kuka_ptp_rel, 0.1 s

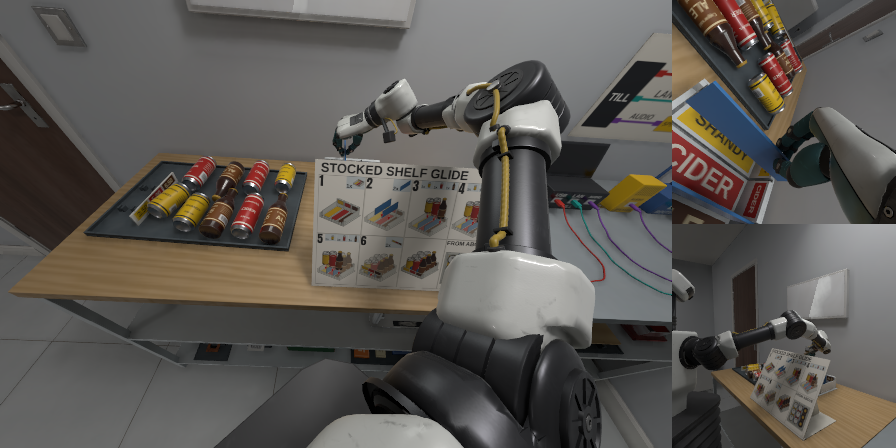R joints -41 123 62 12 45 63, 581 -527 144, 31 -17 -93, 64 77 7, 0, tips 14 39 124, 23 53 126, 6 53 125, -10 43 56, -22 42 51. Torso joints 278. Base. Head -40 43. Camera 99 -59 516, 50 -47 -73, -64 -77 6

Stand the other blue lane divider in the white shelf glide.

PTP_REL {A1 -0.43, A2 -0.06, A3 0.20, A4 0.56, A5 -0.34, A6 -0.62}
